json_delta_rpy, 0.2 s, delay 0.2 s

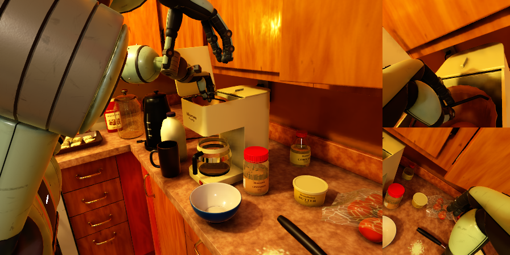R 448 -74 507, 0 0 -100, 100 0 0, 96, tips 15 -12 123, 21 106 124, 4 106 125, -13 107 122. L 650 282 337, 37 7 -93, -73 -59 -34, 2, tips 15 -39 123, 21 -55 125, 4 -56 124, -13 -52 121. Camera 247 -541 547, 34 88 -33, 92 -39 -8

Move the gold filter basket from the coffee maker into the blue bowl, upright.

{"left": {"position": {"x": -0.1, "y": -1.5, "z": 38.5}, "rotation": {"roll": 0.0, "pitch": 0.0, "yaw": -2.7}, "grip": 0.00}}
